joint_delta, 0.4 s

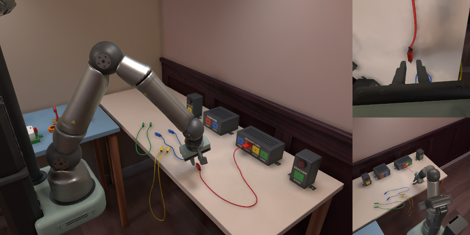R joints 25 24 -9 115 44 42 -143, 495 -178 45, 32 28 -91, -93 25 -25, 22. Torso joints 393. Camera -64 -844 698, 50 73 -46, 82 -57 -1

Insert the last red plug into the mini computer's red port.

R566489563586694391259500
